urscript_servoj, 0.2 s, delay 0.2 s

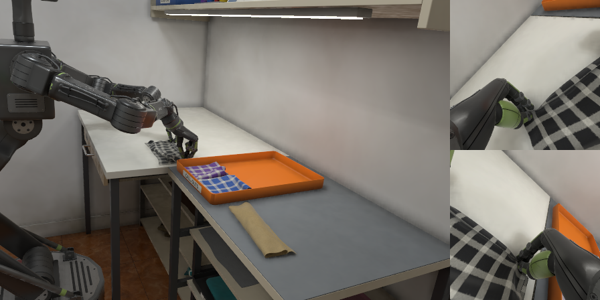R joints 69 36 -84 94 39 -67 66, 568 -143 817, 0 -1 -100, 100 0 0, 0, tips 14 37 125, 24 49 125, 6 52 126, -10 40 62, -21 40 55. L joints 61 25 -70 85 36 -69 50, 589 85 817, -1 1 -100, -99 14 1, 0, tips 14 -38 125, 25 -50 126, 5 -51 125, -10 -40 59, -21 -39 54. Torso joints 385. Base. Camera 68 -1512 1318, 42 86 -30, 91 -42 7
servoj([1.1994, 0.6291, -1.4664, 1.6370, 0.6737, -1.1764, 1.1528]) # right
rq_move(255) # right
set_thumb([0.014, 0.037, 0.125]) # right
set_index([0.024, 0.049, 0.125]) # right
set_middle([0.006, 0.052, 0.126]) # right
set_ring([-0.010, 0.040, 0.062]) # right
set_little([-0.021, 0.040, 0.055]) # right
servoj([1.0593, 0.4432, -1.2160, 1.4782, 0.6289, -1.2046, 0.8703]) # left
rq_move(255) # left
set_thumb([0.014, -0.038, 0.125]) # left
set_index([0.025, -0.050, 0.126]) # left
set_middle([0.005, -0.051, 0.125]) # left
set_ring([-0.010, -0.040, 0.059]) # left
set_little([-0.021, -0.039, 0.054]) # left
set_torso([0.385])
set_base([0.000, 0.000, 0.0000])

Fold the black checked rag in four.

servoj([1.2014, 0.6297, -1.4658, 1.6420, 0.6768, -1.1841, 1.1522]) # right
set_thumb([0.017, 0.060, 0.115]) # right
set_index([0.021, 0.040, 0.121]) # right
set_middle([0.005, 0.041, 0.121]) # right
set_ring([-0.009, 0.040, 0.058]) # right
set_little([-0.021, 0.041, 0.052]) # right
servoj([1.0601, 0.4484, -1.2154, 1.4883, 0.6321, -1.2138, 0.8704]) # left
set_thumb([0.017, -0.062, 0.116]) # left
set_index([0.021, -0.038, 0.121]) # left
set_middle([0.005, -0.041, 0.120]) # left
set_ring([-0.009, -0.041, 0.057]) # left
set_little([-0.021, -0.040, 0.052]) # left
set_base([0.000, 0.000, 0.0002])
